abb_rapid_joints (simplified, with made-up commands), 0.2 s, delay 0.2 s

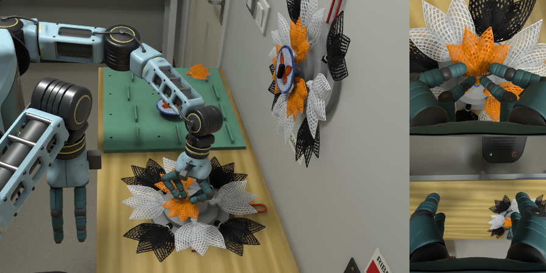R joints 3 100 38 142 -50 106 151, 249 -264 301, 0 0 -100, 0 100 0, 112, tips 19 -66 131, 19 66 131, -19 66 131, -19 -66 131. L joints 90 4 -101 63 -72 74 -154, 499 -62 84, -13 -20 -97, -87 49 2, 28, tips 19 22 109, 19 -22 109, -19 -10 130, -19 11 130. Torso joints 684. Base. Camera 323 -842 926, 20 76 -62, 98 -16 11
T_ROB_R: MoveAbsJ [3.1,99.5,38.5,142.5,-50.0,105.6,151.3], v10, fine, tool0;
T_ROB_R: g_MoveTo 111.7;
T_ROB_R: Set_thumb [18.6,-65.9,131.2];
T_ROB_R: Set_index [18.6,65.7,131.2];
T_ROB_R: Set_middle [-18.6,65.7,131.2];
T_ROB_R: Set_ring [-18.6,-65.7,131.2];
T_ROB_L: MoveAbsJ [89.6,3.7,-101.4,62.6,-72.0,73.8,-153.8], v10, fine, tool0;
T_ROB_L: g_MoveTo 27.6;
T_ROB_L: Set_thumb [18.6,22.1,109.2];
T_ROB_L: Set_index [18.6,-21.7,109.0];
T_ROB_L: Set_middle [-18.6,-10.4,129.7];
T_ROB_L: Set_ring [-18.6,10.6,129.8];
Set_torso [683.9];
Set_base [0.0,0.0,0.0];

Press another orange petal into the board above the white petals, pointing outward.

T_ROB_R: MoveAbsJ [3.1,99.3,38.4,142.5,-50.0,105.7,151.2], v10, fine, tool0;
T_ROB_L: MoveAbsJ [88.8,3.2,-101.6,62.0,-72.5,72.8,-154.8], v20, fine, tool0;
T_ROB_L: g_MoveTo 27.4;
T_ROB_L: Set_thumb [18.6,21.9,108.7];
T_ROB_L: Set_index [18.6,-21.2,108.5];
T_ROB_L: Set_middle [-18.6,2.6,123.7];
T_ROB_L: Set_ring [-18.6,-1.8,124.5];
Set_base [-0.1,0.1,0.0];
